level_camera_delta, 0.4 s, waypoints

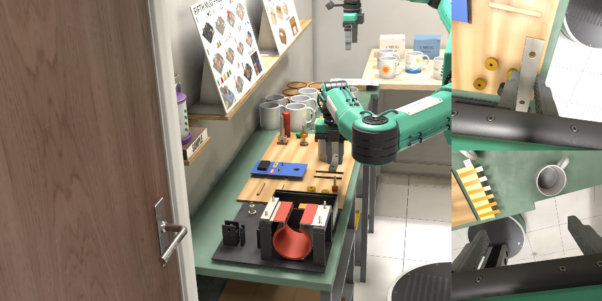R 453 542 2247, 0 100 0, 39 0 92, 110. L 278 736 1595, 0 100 0, 95 0 -30, 21. Base. Camera 849, -3 39 92, 100 7 0

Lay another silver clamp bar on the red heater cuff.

R500500500500500500500 L459458342499500500479
